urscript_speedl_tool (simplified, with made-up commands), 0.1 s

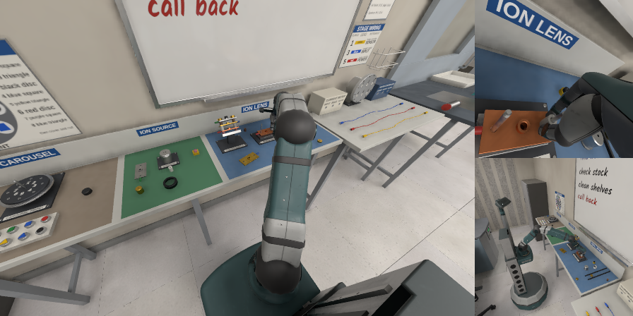R 198 506 789, -5 100 1, 23 0 97, 4, tips 16 32 124, 16 57 126, 6 45 63. Base. Head -27 44. Camera 566, 0 69 72, 100 0 0

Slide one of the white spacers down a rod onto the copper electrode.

speedl(in_tool([0.000, 0.002, 0.012, 0.03, 0.02, 0.01]), a=5)
rq_move(255)
set_thumb([-0.003, -0.013, 0.008])
set_index([-0.001, 0.012, 0.003])
set_middle([0.000, 0.000, 0.000])
set_base([0.000, 0.000, 0.00])
set_head([0.00, 0.00])
